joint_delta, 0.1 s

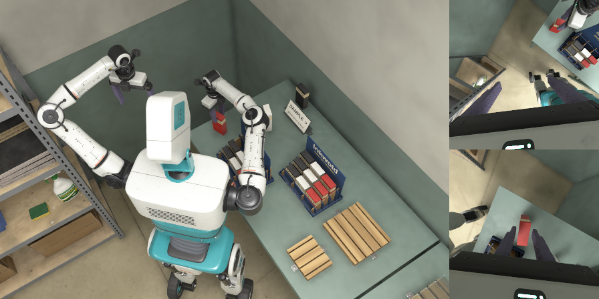R joints 99 -5 -109 51 -71 80 -12, 552 29 118, 1 0 -100, 91 -42 1, 44. L joints -10 138 40 102 -38 98 -143, 347 270 412, 0 0 -100, 0 -100 0, 128. Torso joints 404. Base. Camera -558 -428 1716, 50 20 -84, 25 -96 -8

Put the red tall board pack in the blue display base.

R500498499499500501500460 B500500500
